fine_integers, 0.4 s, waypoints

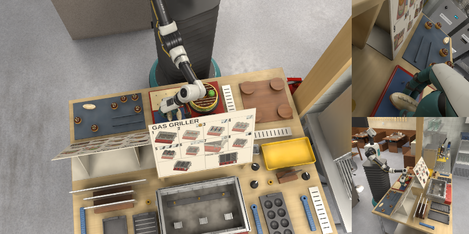R 509 -331 53, 0 1 -100, -30 -95 -1, 21, tips 14 27 125, 24 62 126, 6 64 125, -10 43 56, -22 42 51. Base. Camera 1089 -520 1538, -35 13 -93, 41 91 -2
50900,-33068,5290,-30933,4794,-22,2128,1382,2697,12459,2390,6250,12564,630,6401,12504,-1047,4301,5609,-2210,4220,5118,0,0,0

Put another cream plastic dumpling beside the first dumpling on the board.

50848,-32949,4160,-30869,5131,138,687,1655,4264,12084,2225,5344,12372,619,5779,12288,-1068,4330,5601,-2142,4126,5196,-14,-19,0
